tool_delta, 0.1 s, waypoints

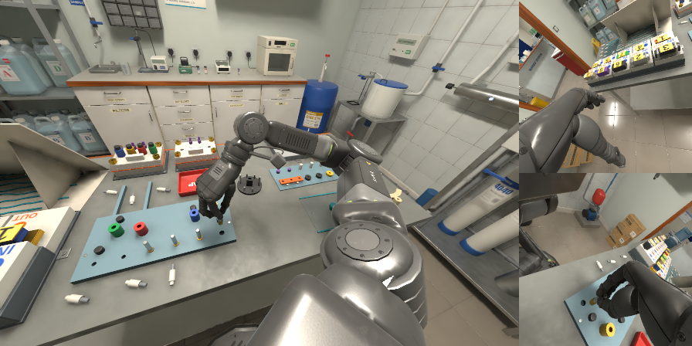R -74 370 264, -4 100 -4, -67 -5 -74, 0, tips 16 39 124, 24 51 126, 6 56 125, -10 40 63, -21 39 57. L -513 146 -328, 0 100 0, 74 0 -67, 96, tips 15 12 123, 21 -106 124, 4 -106 125, -13 -107 122, -28 -104 102. Base. Head -48 38. Camera 475, 5 66 75, 100 -7 0

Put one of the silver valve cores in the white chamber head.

R475487462500500500500t501507498i499497499m500496498r500500498l500500498 L500499500500500500500 B500500500 E501499
